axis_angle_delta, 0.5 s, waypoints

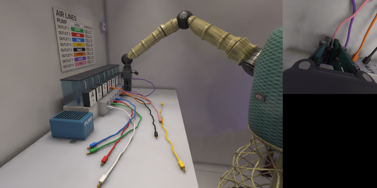R 799 -592 51, -1 0 -100, 16 99 0, 13. Base. Camera 689 629 379, 0 -96 -29, -100 0 1

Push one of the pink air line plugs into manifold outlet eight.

position: 0.1 0.0 0.0; rotation: 0.11 -0.99 0.08 0.6; gripper: 2.8
base: 0.0 0.0 0.1
